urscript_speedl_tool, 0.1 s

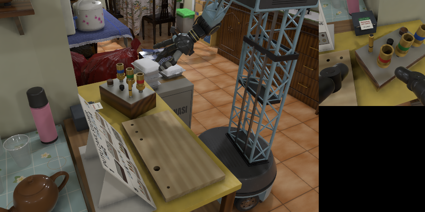R 5 527 1171, -77 62 -12, -15 0 99, 74, tips 0 -50 176, 30 125 157, 0 48 178, -30 122 159. Camera 1595, 0 55 83, 100 1 0

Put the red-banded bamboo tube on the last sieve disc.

halt
